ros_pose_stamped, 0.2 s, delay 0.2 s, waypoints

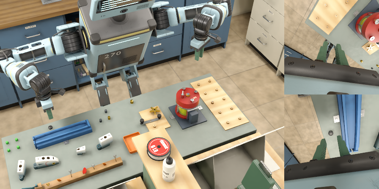R 337 -458 99, 1 0 -100, 100 3 1, 31. L 367 327 220, 0 0 -100, 47 -88 0, 23. Base. Camera 1617 -473 1424, -66 25 -71, 38 92 -2
right_pose: {position: {x: 0.3372, y: -0.4584, z: 0.0993}, orientation: {x: 0.696, y: 0.718, z: 0.005, w: 0.004}}
right_gripper: {position: 0.0308}
left_pose: {position: {x: 0.3672, y: 0.3272, z: 0.2205}, orientation: {x: -0.971, y: -0.241, z: 0.000, w: 0.001}}
left_gripper: {position: 0.0228}
base: {forward: 0.0000, left: 0.0000, turn_left: 0.000}

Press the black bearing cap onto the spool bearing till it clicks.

right_pose: {position: {x: 0.3331, y: -0.4719, z: 0.0363}, orientation: {x: 0.705, y: 0.709, z: 0.002, w: 0.008}}
left_pose: {position: {x: 0.3676, y: 0.3273, z: 0.2203}, orientation: {x: -0.970, y: -0.242, z: 0.001, w: 0.002}}
base: {forward: 0.0001, left: 0.0003, turn_left: 0.001}
